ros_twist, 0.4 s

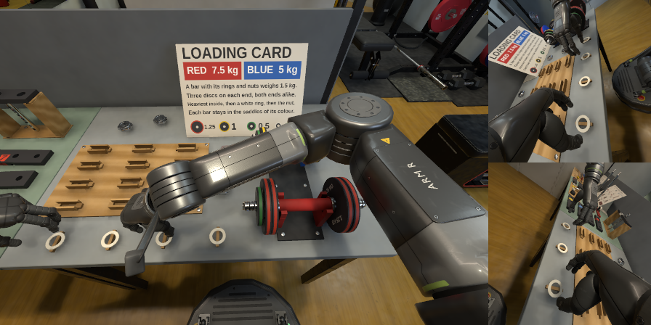R 278 199 872, 0 0 -100, 27 96 0, 57, tips 15 11 124, 24 82 126, 6 83 125, -10 40 66, -21 39 60. L 277 468 870, 0 0 -100, -50 87 0, 57, tips 15 -11 124, 24 -83 126, 6 -83 125, -10 -40 66, -21 -39 60. Base. Head -2 47. Camera 112 1 1324, 62 -2 -79, -3 -100 1

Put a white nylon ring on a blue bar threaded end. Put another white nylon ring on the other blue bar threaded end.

right_twist: {linear: {x: 0.000, y: -0.005, z: -0.085}, angular: {x: 0.02, y: 0.00, z: 0.00}}
right_gripper: {position: 0.057}
right_thumb: {thumb_x: 0.000, thumb_y: 0.000, thumb_z: 0.000}
right_index: {index_x: 0.000, index_y: 0.000, index_z: 0.000}
right_middle: {middle_x: 0.000, middle_y: 0.000, middle_z: 0.000}
right_ring: {ring_x: 0.000, ring_y: 0.000, ring_z: 0.000}
right_little: {little_x: 0.000, little_y: 0.000, little_z: 0.000}
left_twist: {linear: {x: 0.003, y: -0.006, z: -0.084}, angular: {x: 0.00, y: 0.00, z: 0.00}}
left_gripper: {position: 0.057}
left_thumb: {thumb_x: 0.000, thumb_y: 0.000, thumb_z: 0.000}
left_index: {index_x: 0.000, index_y: 0.000, index_z: 0.000}
left_middle: {middle_x: 0.000, middle_y: 0.000, middle_z: 0.000}
left_ring: {ring_x: 0.000, ring_y: 0.000, ring_z: 0.000}
left_little: {little_x: 0.000, little_y: 0.000, little_z: 0.000}
cmd_vel: {linear: {x: 0.000, y: 0.000}, angular: {z: 0.000}}
head: {pan: 0.00, tilt: 0.00}
